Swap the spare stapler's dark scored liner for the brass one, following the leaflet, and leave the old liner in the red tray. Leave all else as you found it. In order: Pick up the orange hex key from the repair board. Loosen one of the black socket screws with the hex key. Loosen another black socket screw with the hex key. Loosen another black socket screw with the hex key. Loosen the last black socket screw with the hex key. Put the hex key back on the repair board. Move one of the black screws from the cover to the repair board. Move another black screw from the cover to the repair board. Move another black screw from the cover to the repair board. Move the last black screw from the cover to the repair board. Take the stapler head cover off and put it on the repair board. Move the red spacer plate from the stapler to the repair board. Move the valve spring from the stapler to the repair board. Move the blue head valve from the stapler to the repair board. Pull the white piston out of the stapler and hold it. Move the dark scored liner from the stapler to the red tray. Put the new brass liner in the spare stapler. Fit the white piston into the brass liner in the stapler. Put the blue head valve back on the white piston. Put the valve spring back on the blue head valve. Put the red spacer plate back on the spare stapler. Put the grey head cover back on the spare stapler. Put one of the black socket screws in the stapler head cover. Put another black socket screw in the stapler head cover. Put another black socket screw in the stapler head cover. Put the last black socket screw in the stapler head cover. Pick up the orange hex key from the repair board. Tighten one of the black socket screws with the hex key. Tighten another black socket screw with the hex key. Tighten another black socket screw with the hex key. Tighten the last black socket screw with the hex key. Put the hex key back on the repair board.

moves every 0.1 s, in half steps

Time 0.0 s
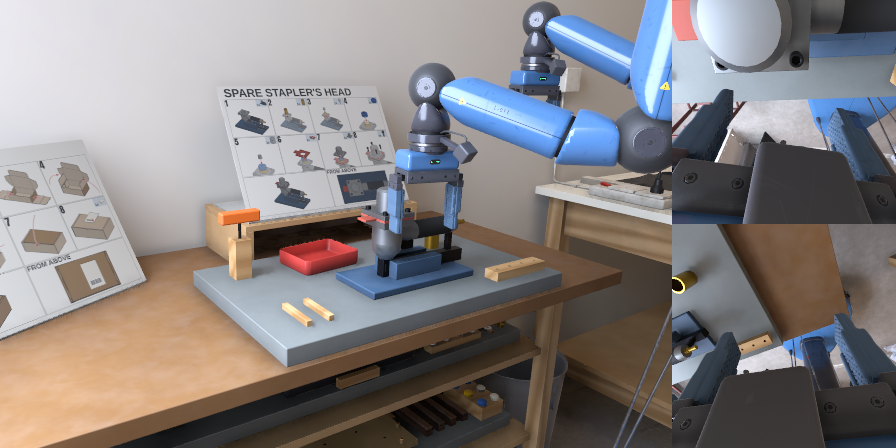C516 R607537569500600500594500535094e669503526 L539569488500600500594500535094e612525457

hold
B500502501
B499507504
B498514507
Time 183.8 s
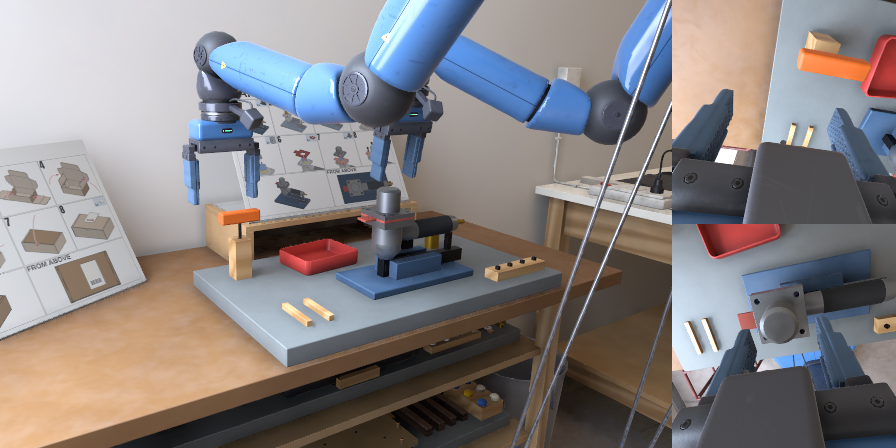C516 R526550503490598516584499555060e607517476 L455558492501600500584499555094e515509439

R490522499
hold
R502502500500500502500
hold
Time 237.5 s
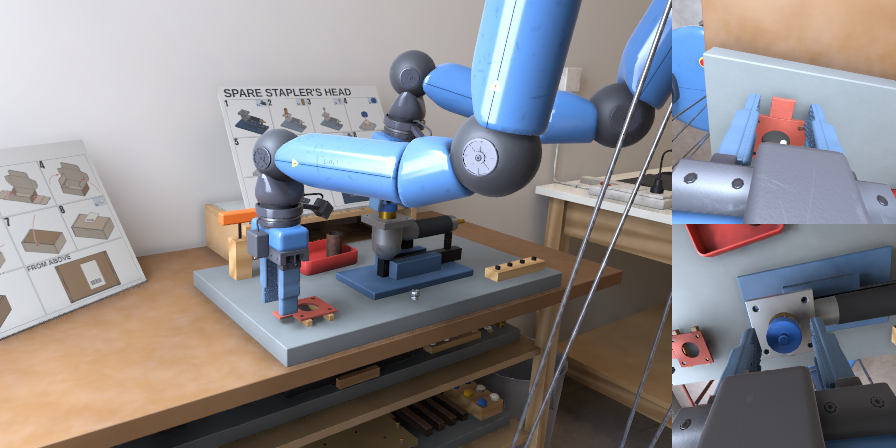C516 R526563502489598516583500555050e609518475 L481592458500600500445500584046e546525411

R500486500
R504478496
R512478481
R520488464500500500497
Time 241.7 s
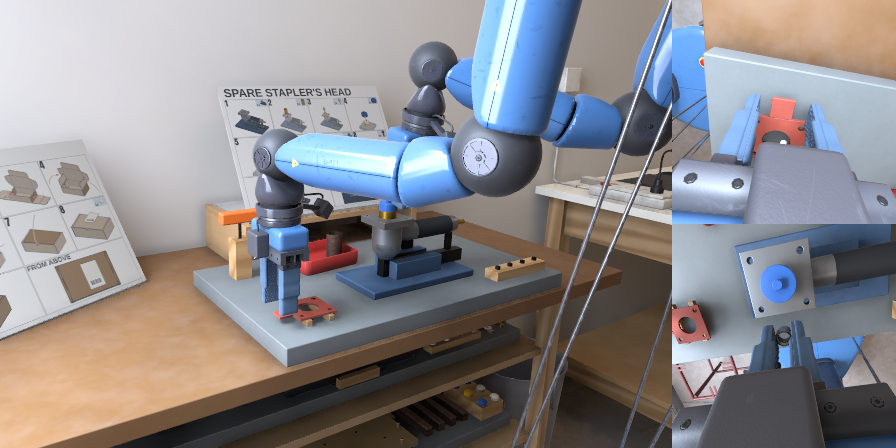C516 R531558494488598516584501555015e614520472 L481592458500600500445500584046e546525411

R471470551
R478500537
R488518519
R497516506
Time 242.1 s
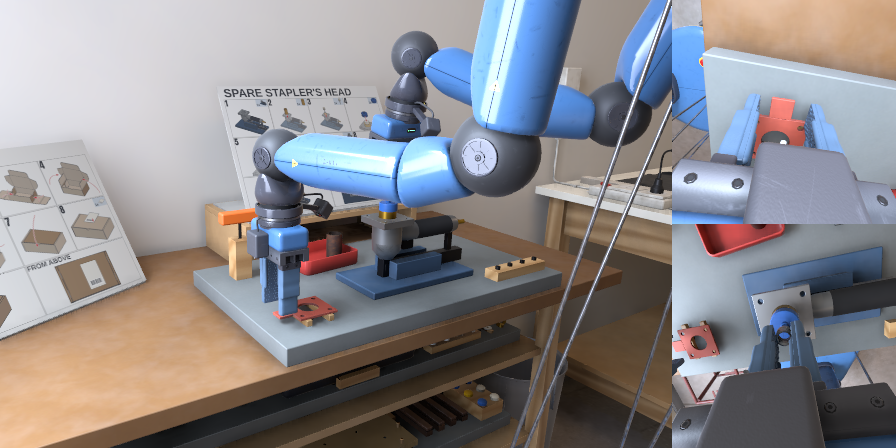C516 R526556502489598516584500555015e608518475 L481592458500600500445500584046e546525411

hold
hold
hold
hold
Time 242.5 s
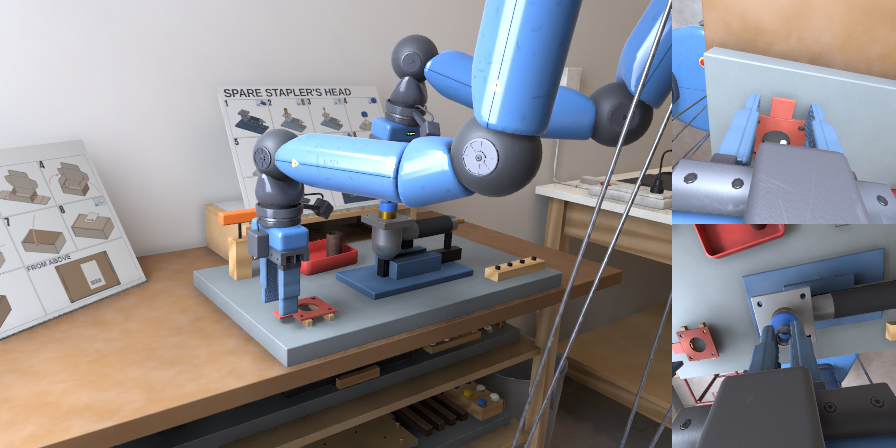C516 R526557502489598517584500555015e608518475 L481592458500600500445500584046e546525411

R500502500
R500506500
R500506500
R500506500
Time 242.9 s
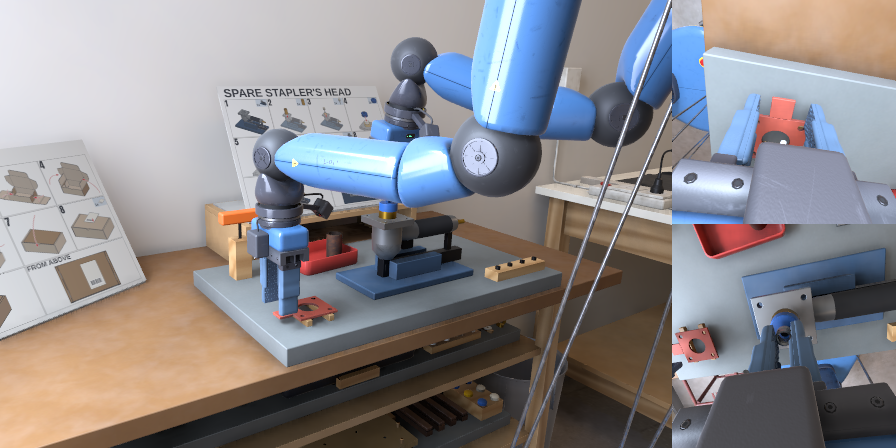C516 R526558502489598517584500555015e608518475 L481592458500600500445500584046e546525411

R500508500
R502508500
hold
R500500500
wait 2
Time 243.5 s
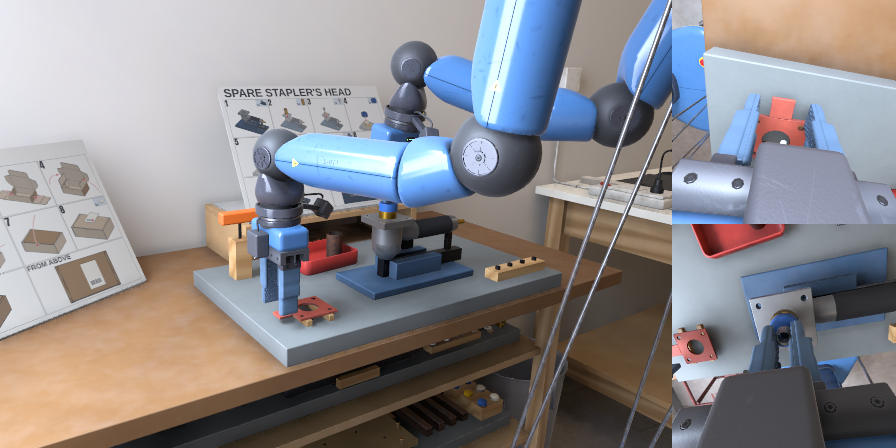C516 R526559502489598517584500555015e609518475 L481592458500600500445500584046e546525411

L500510500
L502522500500498500500
L502524500
L500518500
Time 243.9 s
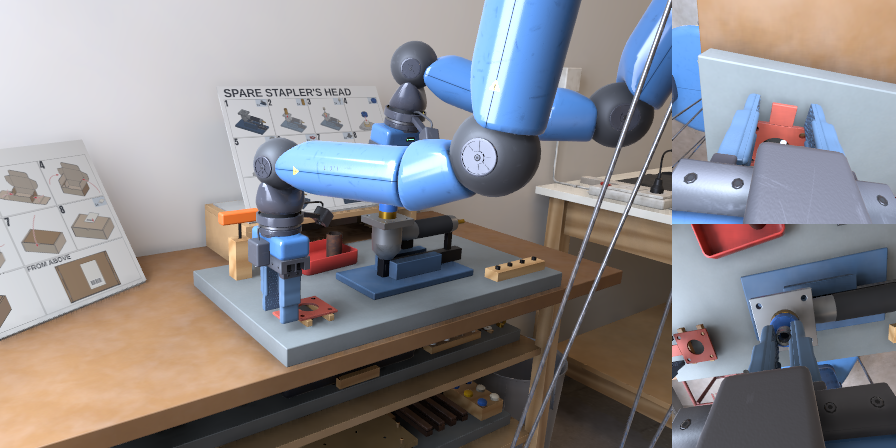C516 R526559502489598517584500555015e609518475 L482596458500600500445500583046e546524411

L500510500
hold
hold
L500498500500500500460
L500498500500500500460
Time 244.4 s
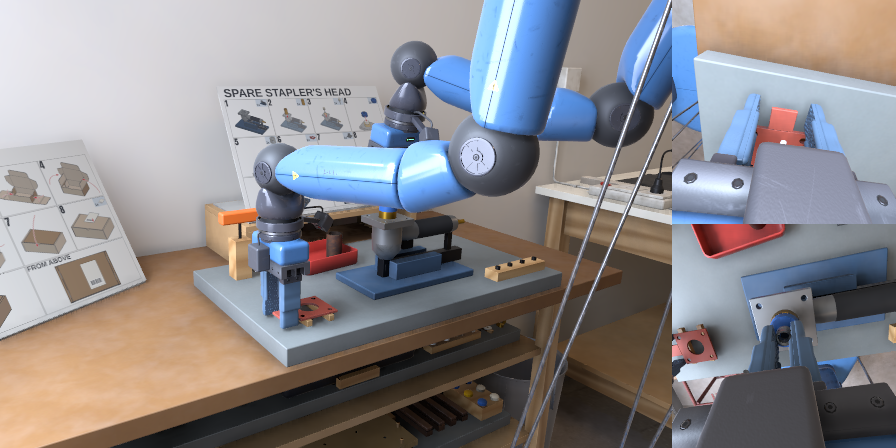C516 R526559502489598517584500555015e609518475 L482598458500600500444500583046e545524412

L500498500500500500460
hold
L500500500500500500460
L500500500500500500472
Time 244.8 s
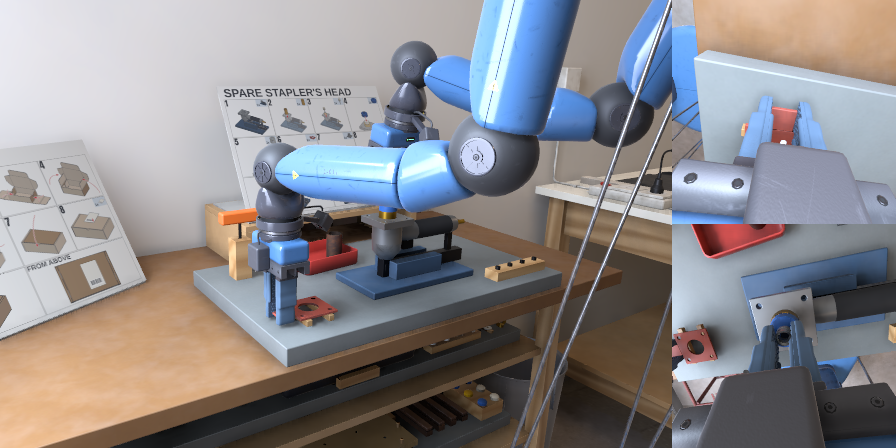C516 R526559502489598517584500555015e609518475 L482597458500600500445500583023e545524412

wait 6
R500500500500500500517
hold
hold
hold
hold
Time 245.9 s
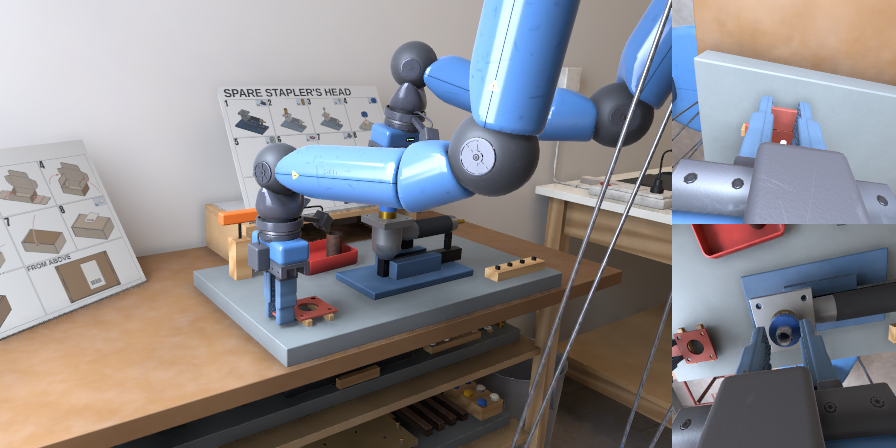C516 R526559502489598517584500555032e609518475 L482597458500600500445500583023e545524412

hold
R500494500 L500496500
R500482500 L500488500
R503472506 L507474507
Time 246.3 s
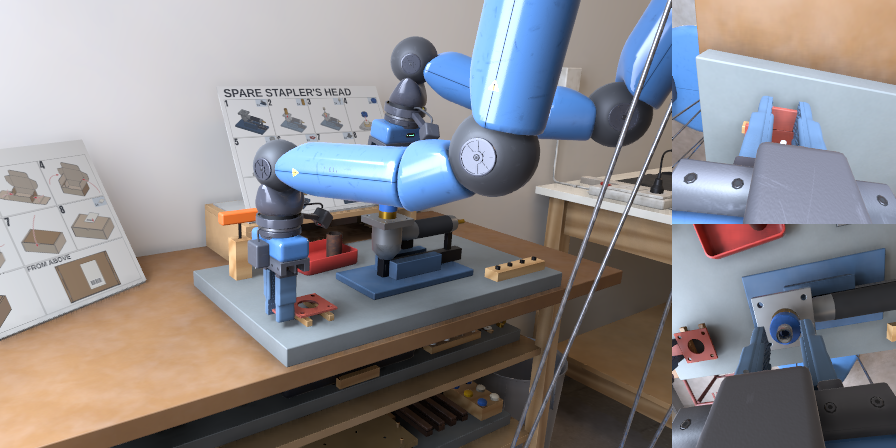C516 R526557502489598517583500555032e608518475 L482596458500600500444500583023e546524411

R504466516 L520458520500500498500
R508472535 L532444535502500496500
R511492563 L543432546503500494500
R515512581500500500511 L550426553503500494500
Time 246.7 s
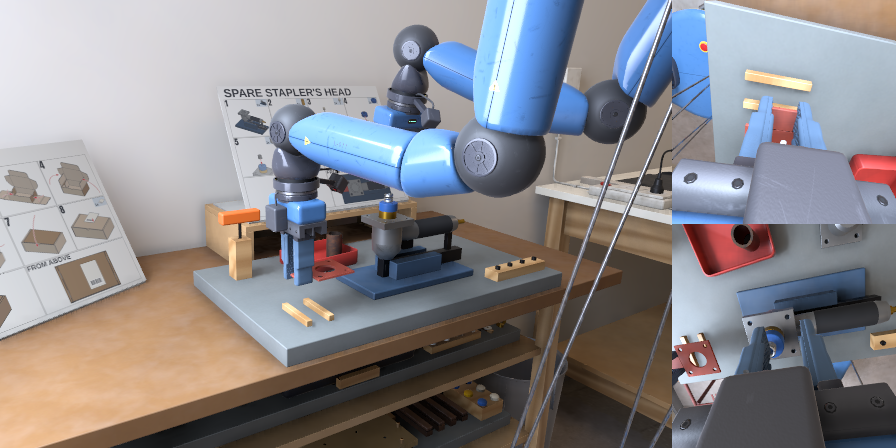C516 R527553510488598517584500555032e607517478 L488584465502600502444500583023e547525411

R517528589 L550426555503500494500
R517540589500500500523 L550428557505500491500
R515548587 L552428559505500491500
R515554583502500500527 L553430561505500493500
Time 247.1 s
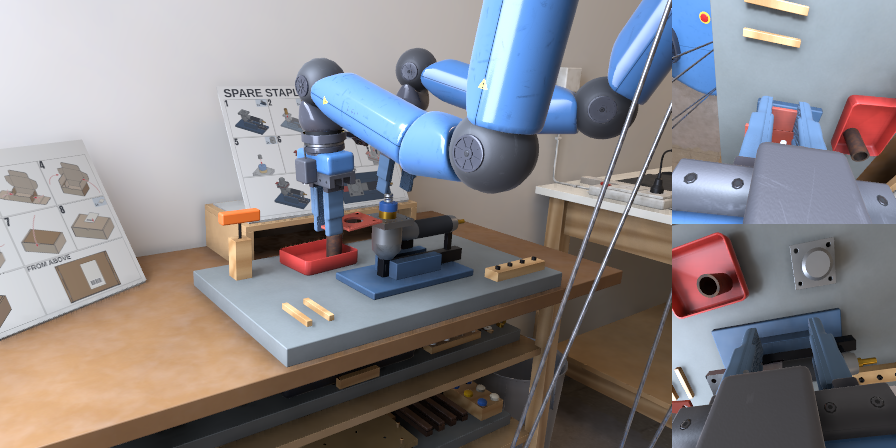C516 R531563533489598516583500555054e608516485 L501566480507600505444500583023e546524415

R514560577 L555434561505500493500
R513568569 L555444561507500493500
R510574559 L550458559506502495500
R509568543 L541482546504502496500
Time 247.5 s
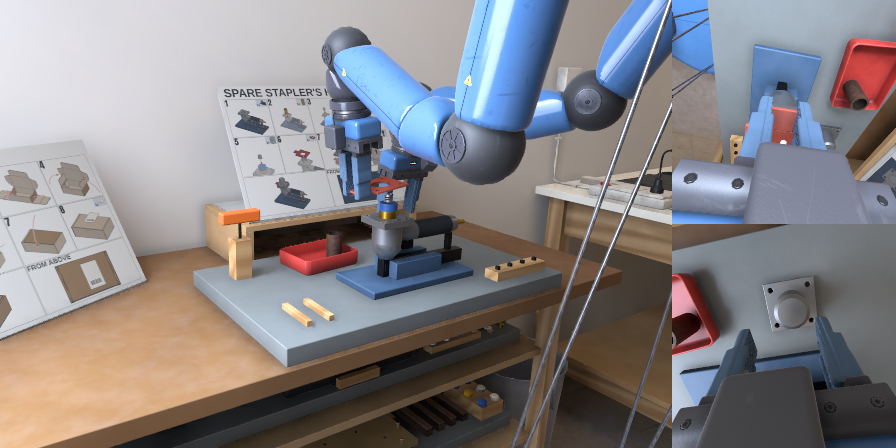C516 R534578547489598516584500555059e606514492 L513555493510599509445498584023e544523421

R505552524 L527510527500500496500
R501534508 L513528513
L502536504500500498500
R500500498 L500530500
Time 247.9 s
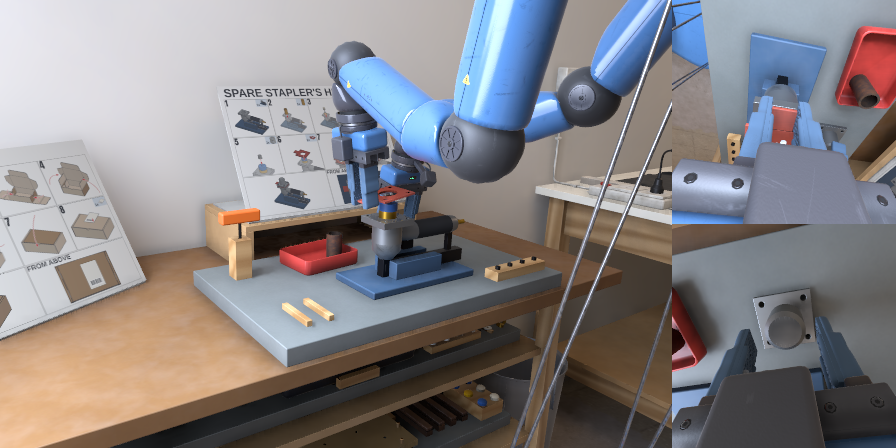C516 R534584550489598517584500555059e605513494 L515561495513599508445501583023e545523422

hold
hold
hold
hold
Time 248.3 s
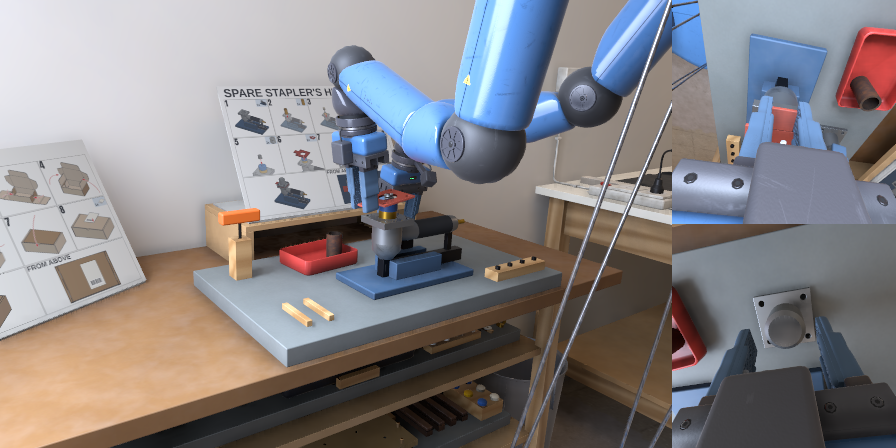C516 R534584549489598517583500555059e605513494 L515562495513599508445500583023e545523422

hold
L500502500498500502500
L500504500
L500506500498500502500
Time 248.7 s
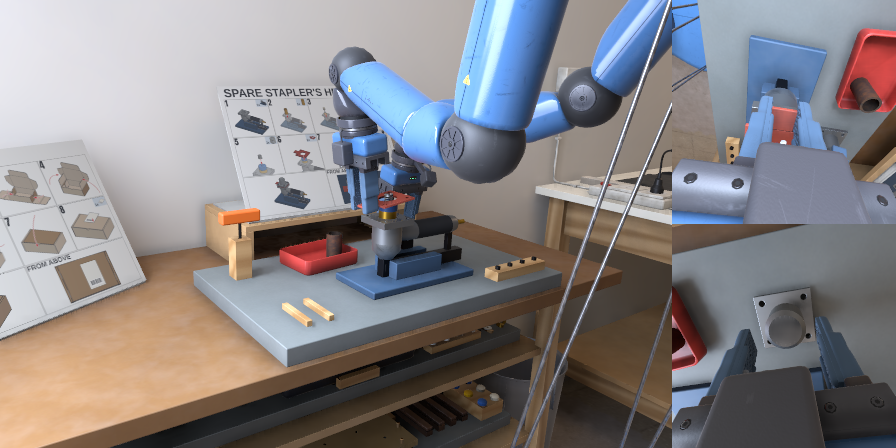C516 R534584549489598517583500555059e605513494 L515563495511599507445500583023e545523422

L502506500
L504502502
L504500502498500504500
L500496502493500513500
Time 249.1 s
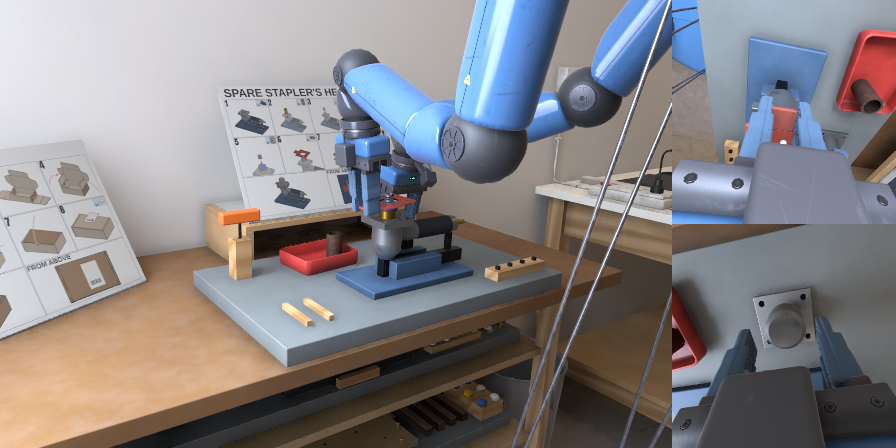C516 R534584549489598517583500555059e605513494 L516564496508600505445500583023e545523422

L498496500490500515500
L500500498491500511500
L500504498495500509500
L498508500497500506500
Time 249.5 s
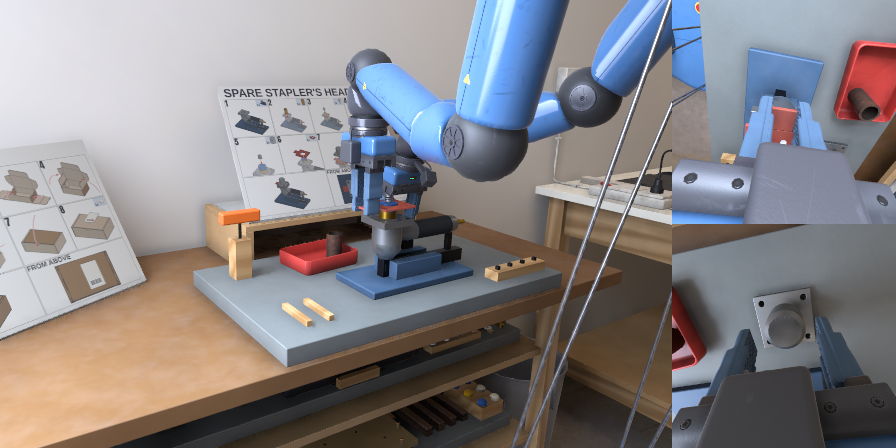C516 R534584549489598517583500555059e605513494 L515564496500600500445500583023e546523424

L498510500
L500510500498500502500
L500510498
L500510500
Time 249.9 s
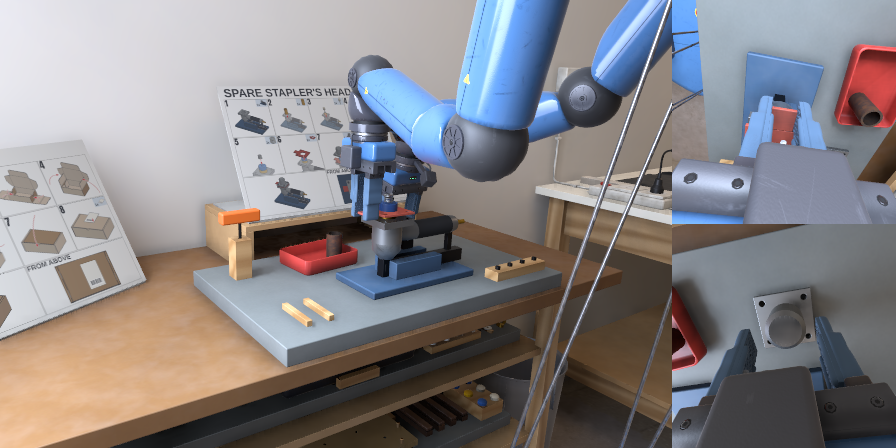C516 R534584549489598517583500555059e605513494 L515566496498600498445500583023e546523424

L500510500
L502510500
L502508500
L500504500
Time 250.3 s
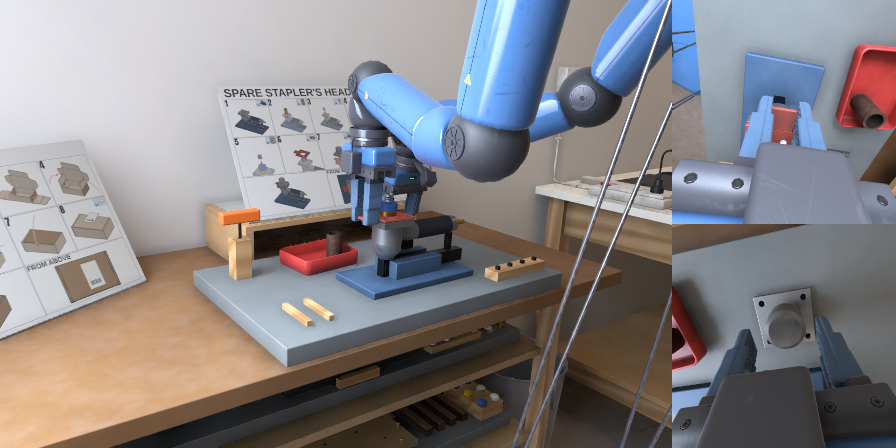C516 R534584549489598517583500555059e605513494 L515568496499600499445500583023e546523424

hold
hold
R500516500
R500532500
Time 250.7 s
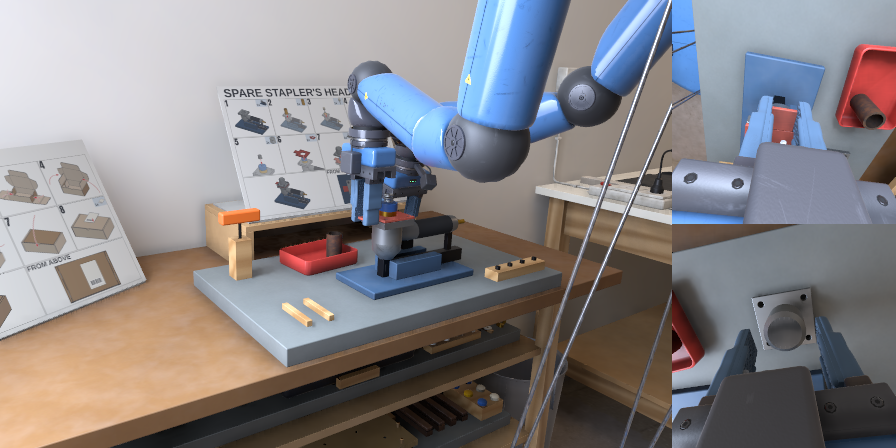C516 R534587549489598517583500555059e605513494 L515568496499600499445500583023e546523423

R500534500
R500528500
R500516500
hold
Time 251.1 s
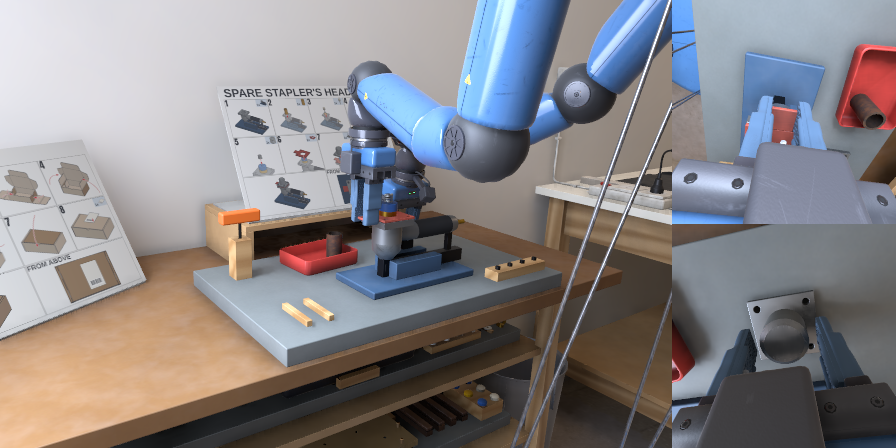C516 R534592549489598517583500555059e603511495 L515568496499600499445500584023e546523423

hold
R500498500500500500460
R500500500500500500460
R500500500500500500460
R500500500500500500460
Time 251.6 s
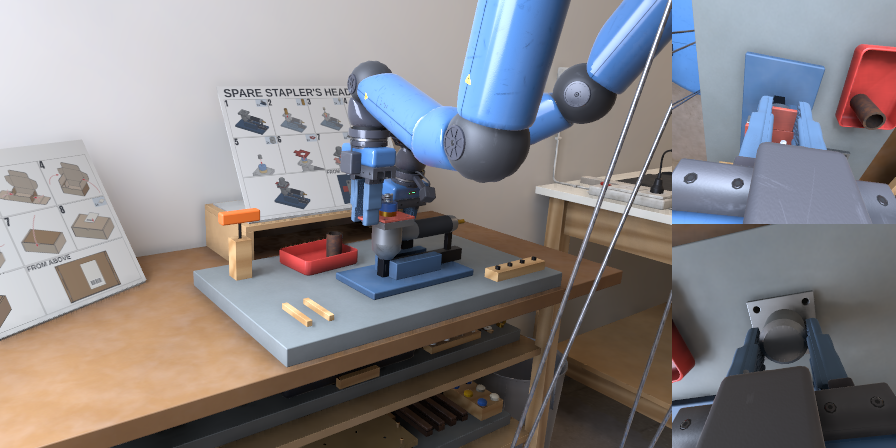C516 R534592549489598517583500555043e603511495 L515568496499600499445500584023e546523423

R500498500500500500460
R500498500500500500490
R500500500500500500490
R500500500500500500490
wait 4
L500500500500500500522
hold
hold
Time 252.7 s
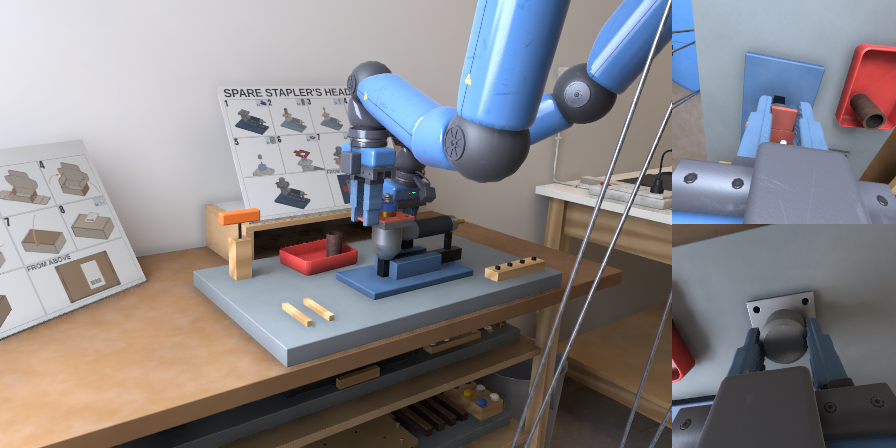C516 R534592549489598517583500555042e603511495 L515568496499600499445500583032e546523423

hold
hold
hold
L500494500
L500482500
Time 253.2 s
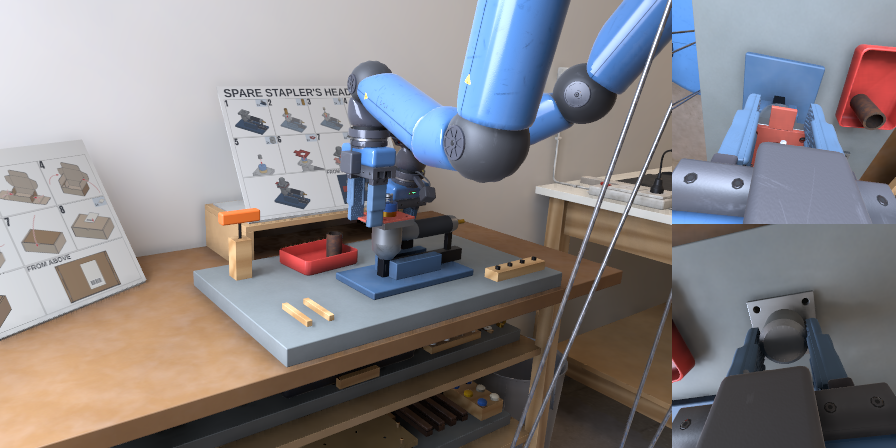C516 R534592549489598517583500555042e603511495 L515568496499600499445500583045e546523423

L490478499500504500500
L472482497500512500500
R500494500 L459486496500522500500
R500488500 L455490497498530500500
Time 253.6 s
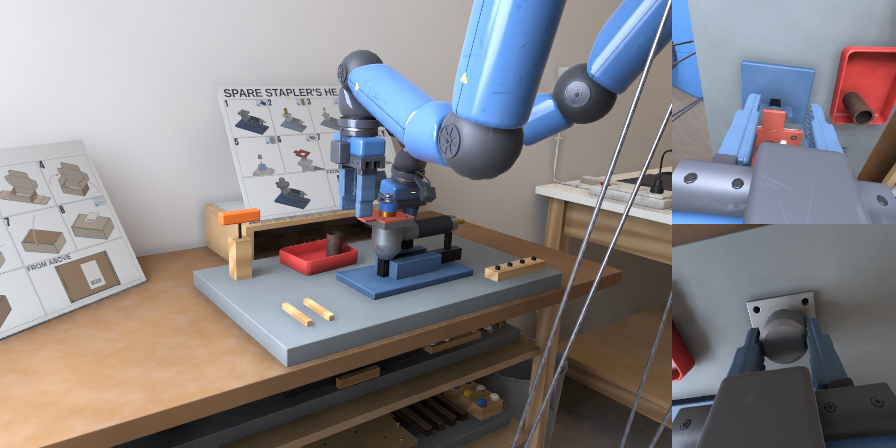C516 R534592549489598517584500555042e603512495 L510564495499600499453500588045e544522425

R500470498 L455494497498536500500
R499444494 L455494497500538500500
R498422484 L457494494500536500510
R495406472 L457494494500534500500
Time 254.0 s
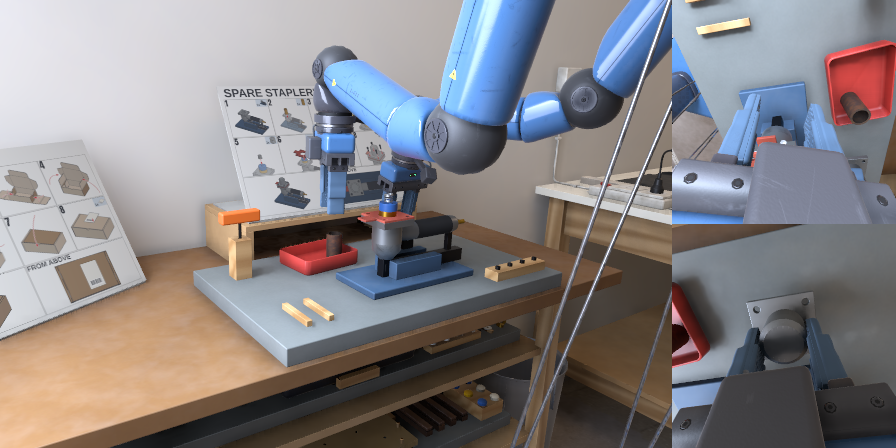C516 R534580548489598517583500555042e606514492 L500563495499600499480501598045e540521428

R494404458 L457494496500536500521
R490408447 L455494497500536500500
R487416433 L453494497500536500510
R484426423 L455494497500536500500
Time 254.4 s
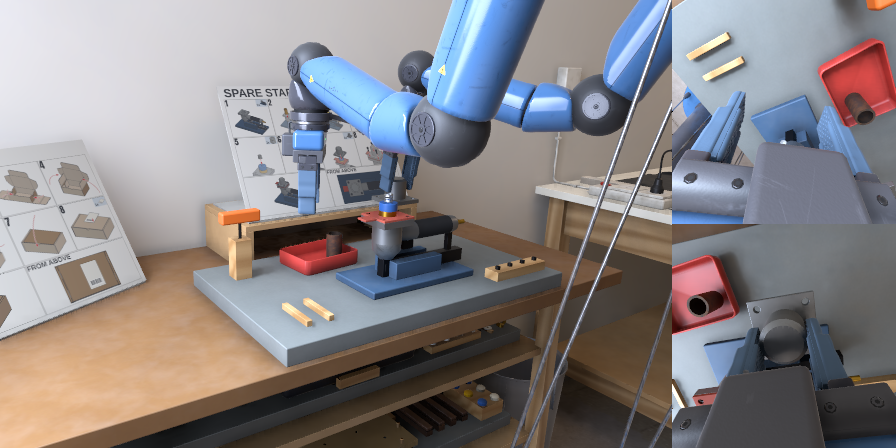C516 R532560536489598517583500555042e607516487 L490562494499600499508501600076e536520431

R483436415 L455494497500536500510
R482444407 L457496496500536500500
R482458403 L457496496500536500508
R483472401 L455494497500536500500
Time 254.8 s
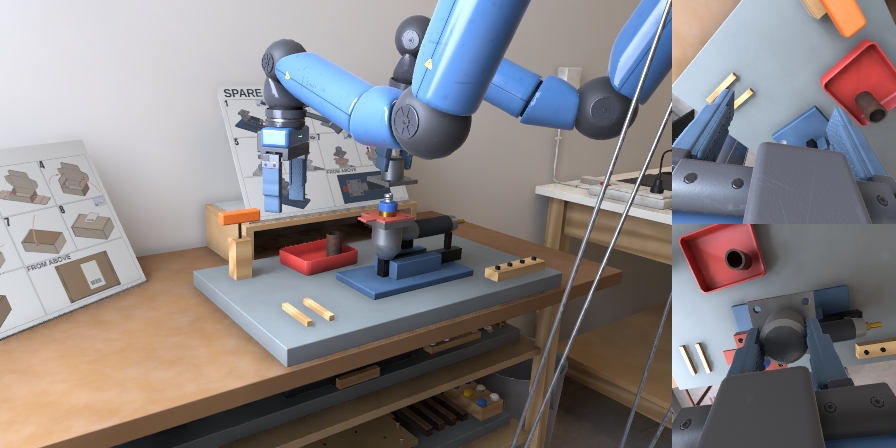C516 R528548517489598517583500555042e606516481 L480561493500600500535501594094e530518433

R485492415 L455494497500536500500
R490512441 L455496497500536500500
R494524466 L455496497500536502500
R497526486 L458494498500536502500
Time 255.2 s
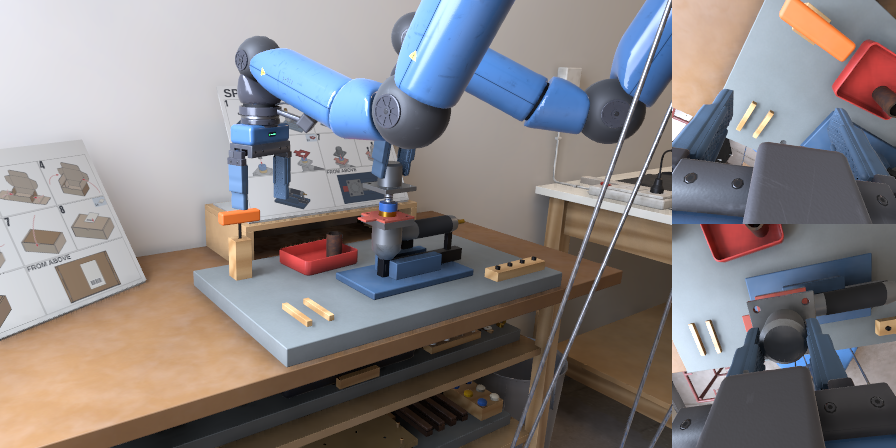C516 R526549503489598517584500555042e606517476 L469560492500600500560500580094e525515436

R500520498 L456494499500536500500
L455496497500536500500
L457496496500532500500
L457496496500524500500
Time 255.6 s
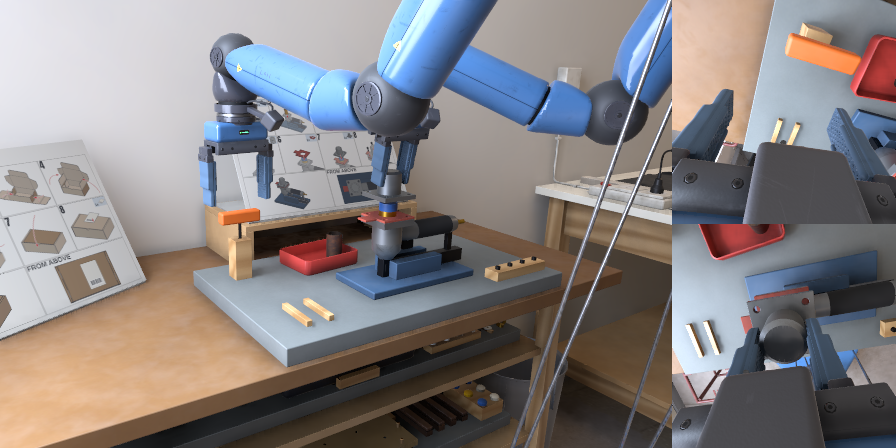C516 R526552502489598517583500555042e607517475 L460559492500600500579500561094e518511438

L465496496500514500500
L486498497500506500500
L498498500
hold
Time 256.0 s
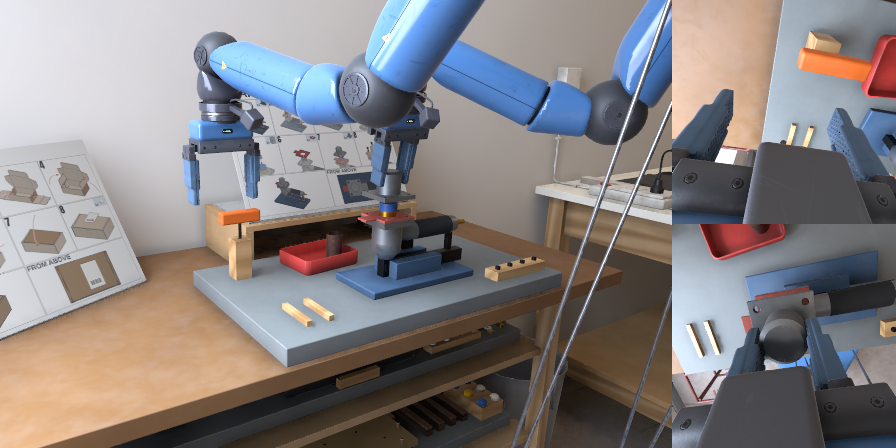C516 R526552502489598517583500555042e607517475 L455559492500600500583500555094e515509439

hold
hold
R500500500
R500504500500498500500
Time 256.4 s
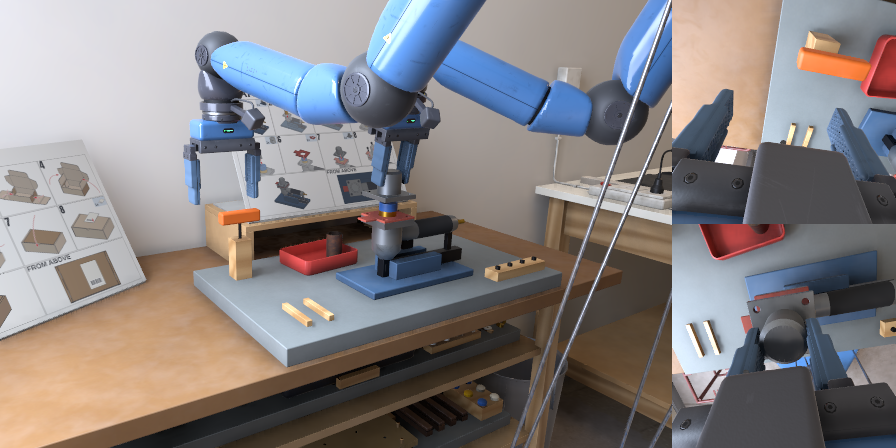C516 R526552502489598517583500555042e607517475 L455558492500600500583500555094e515509439

R500508500498496500500
R502508500
R502508500
R500510500
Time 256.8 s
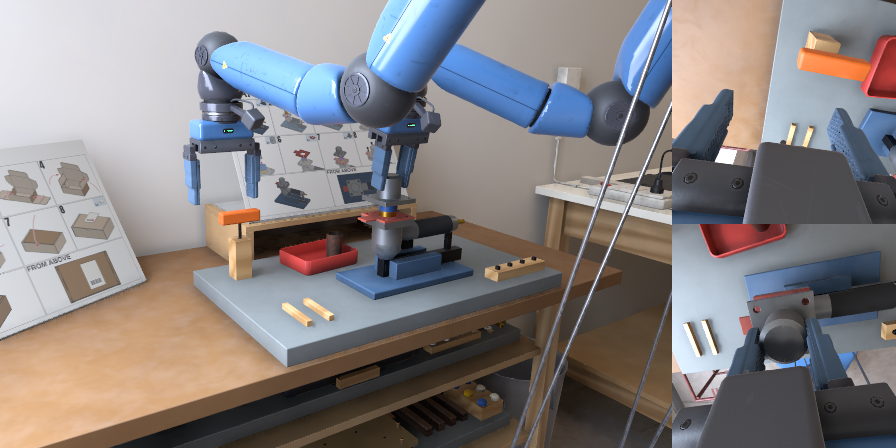C516 R526554503489598516583501556042e607518475 L455558492500600500583500555094e515509439

R500510498
R500510498
R500510500
R502508500
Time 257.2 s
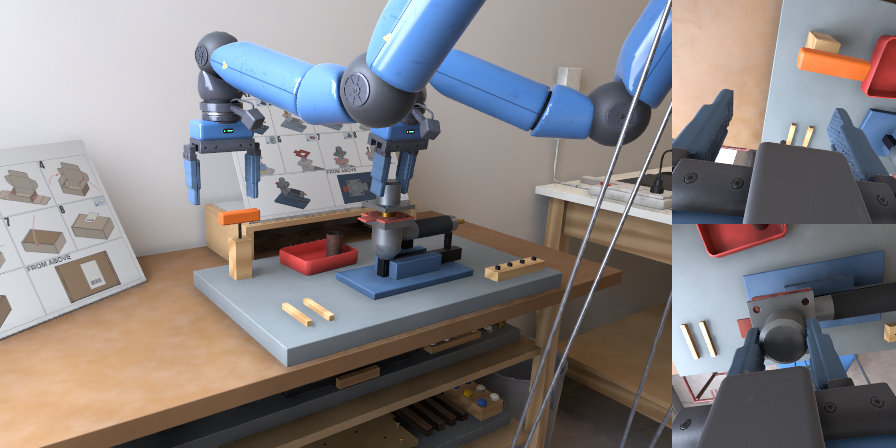C516 R526557503489598516583501556042e608518475 L455558492500600500583500555094e515509439

R502508500
R500510500
R500510500
R500510498
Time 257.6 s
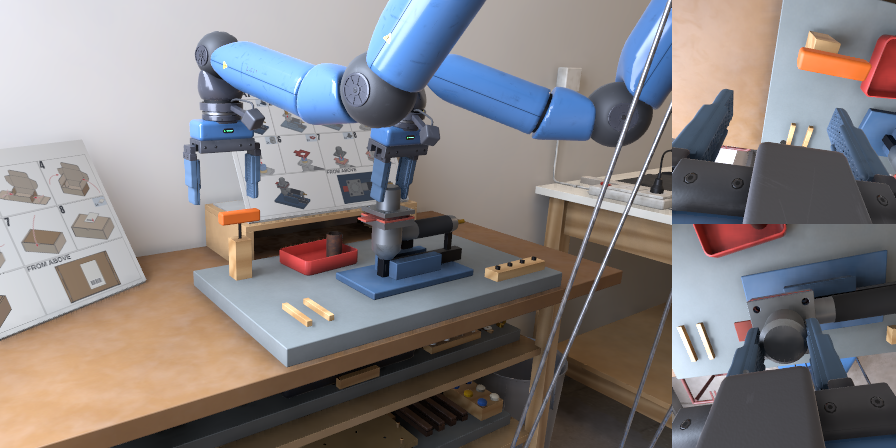C516 R526559503489598516583501556042e608518475 L455558492500600500583500555094e515509439

R500508498
hold
hold
R502502500500500500517
hold
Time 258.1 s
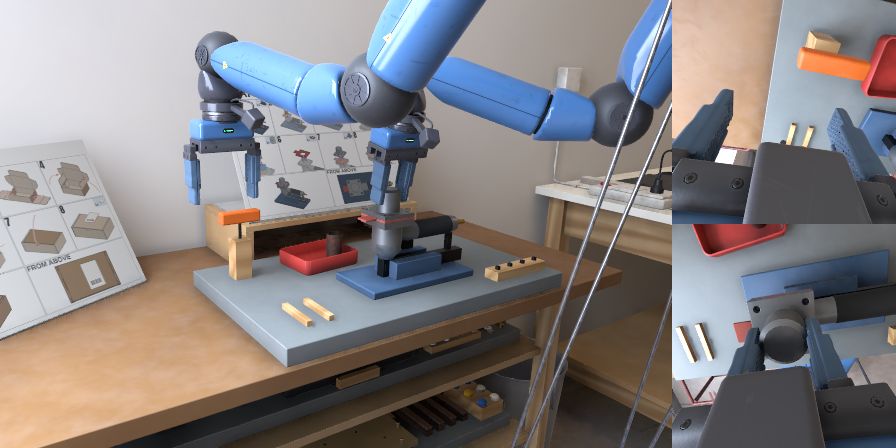C516 R526560502489598516583500557042e609518475 L455558492500600500583500555094e515509439

hold
hold
hold
hold
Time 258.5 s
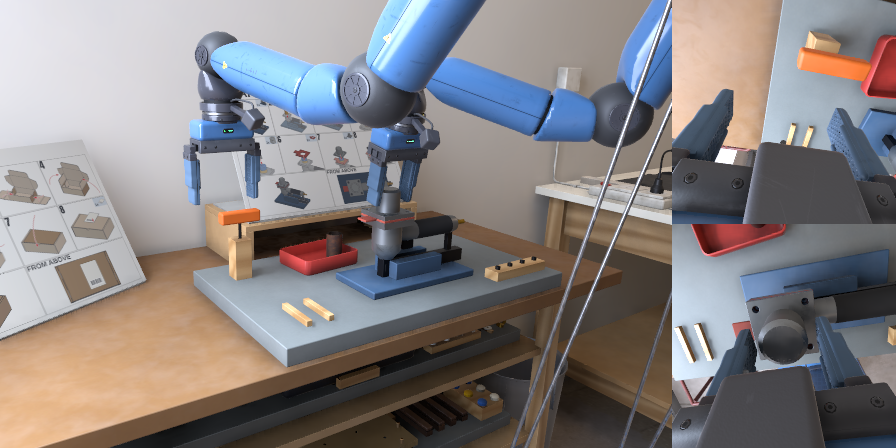C516 R526560502489598516583500557059e609518475 L455558492500600500583500555094e515509439

R500492500
R500480500
R500470500
R500462500
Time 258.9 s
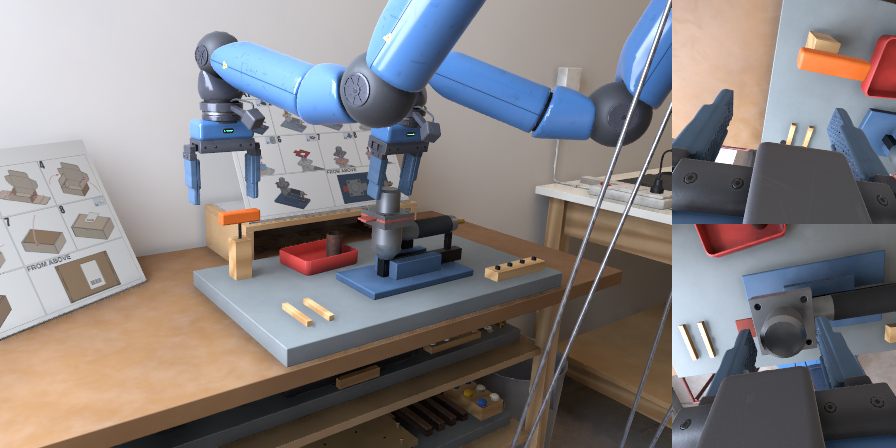C516 R526556502489598516583500556059e608518475 L455558492500600500583500555094e515509439

R508464503
R527474505
R551490511498500498500
R578506516494500497500
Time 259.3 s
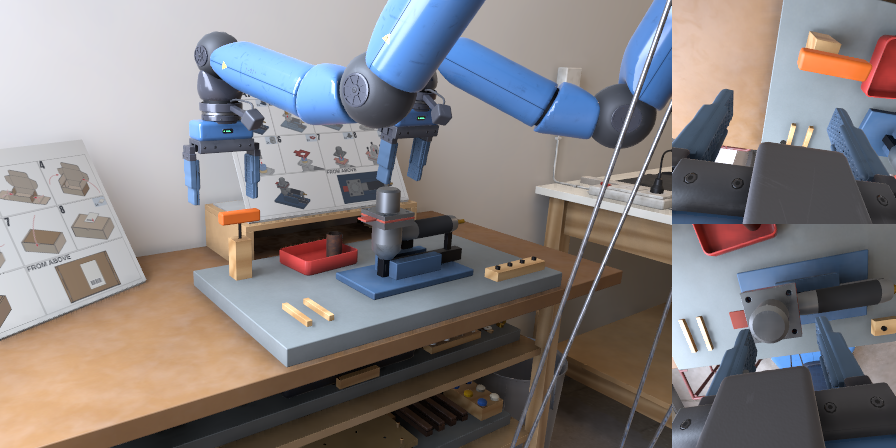C516 R532551504489598515583500557059e611519475 L455559492500600500583500555094e515509439

R597518520493500495490
R601528520493502495500
R599536520493502495477
R597540520493500495500
